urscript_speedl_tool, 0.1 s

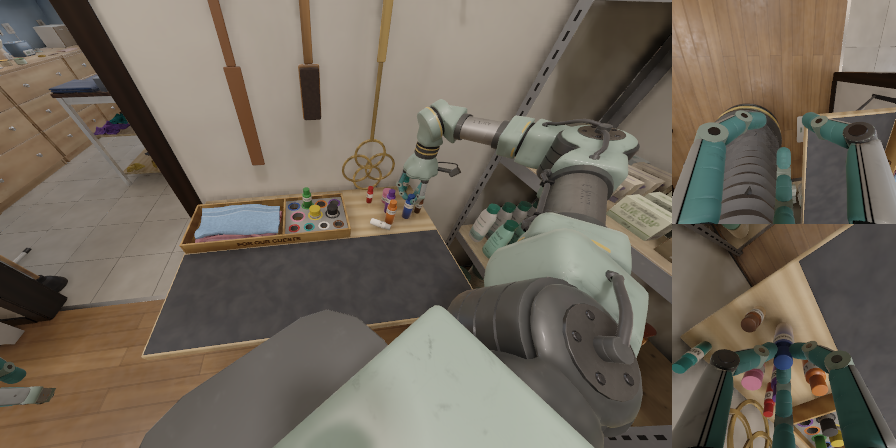R 242 455 559, 0 100 0, -79 0 -61, 17, tips 0 -17 146, 14 8 146, -14 8 147. L -458 400 41, -11 98 14, -58 -18 80, 48, tips 0 32 147, 27 -16 147, -28 -16 147. Base. Head -36 46. Camera 545, 0 72 69, 100 0 0

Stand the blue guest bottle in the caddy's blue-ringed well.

speedl(in_tool([-0.004, 0.003, -0.058, 0.00, 0.00, 0.00]), a=5) # right
rq_move(253) # right
set_thumb([0.000, 0.000, 0.000]) # right
set_index([0.000, 0.000, 0.000]) # right
set_middle([0.000, 0.000, 0.000]) # right
speedl(in_tool([0.000, 0.000, 0.000, 0.00, 0.00, 0.00]), a=5) # left
rq_move(169) # left
set_thumb([0.000, 0.000, 0.000]) # left
set_index([0.000, 0.000, 0.000]) # left
set_middle([0.000, 0.000, 0.000]) # left
set_base([0.000, 0.000, 0.00])
set_head([0.00, 0.00])
